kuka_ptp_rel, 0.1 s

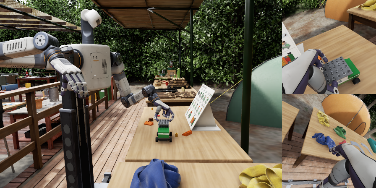R joints 82 115 -71 131 -92 61 -160, 360 -450 356, 0 0 -100, 100 0 0, 96, tips 15 -12 123, 21 106 124, 4 106 125, -13 107 122, -28 104 102. L joints 2 24 -23 122 8 -73 59, 480 139 101, 10 -37 -92, -95 -30 2, 42, tips 20 -9 113, 16 -85 113, 6 -45 63, -10 -43 56, -22 -42 51. Torso joints 728. Base. Camera 967 -1036 468, -47 87 -15, 88 47 -4

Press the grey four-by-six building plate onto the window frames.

R: PTP_REL {A1 -0.02, A2 -0.05, A3 -0.02, A4 -0.03, A5 -0.04, A6 -0.02, A7 0.02}
L: PTP_REL {A1 1.45, A2 -0.56, A3 0.16, A4 0.37, A5 -0.81, A6 -2.81, A7 0.51}
L: GRIP(63.6)
L: SET_thumb({thumb_x -1.5, thumb_y 8.5, thumb_z 1.4})
L: SET_index({index_x -0.7, index_y -7.0, index_z 2.0})
L: SET_middle({middle_x 0.0, middle_y -0.4, middle_z 2.2})
L: SET_ring({ring_x 0.0, ring_y 0.6, ring_z 2.7})
L: SET_little({little_x 0.5, little_y 0.6, little_z 2.6})
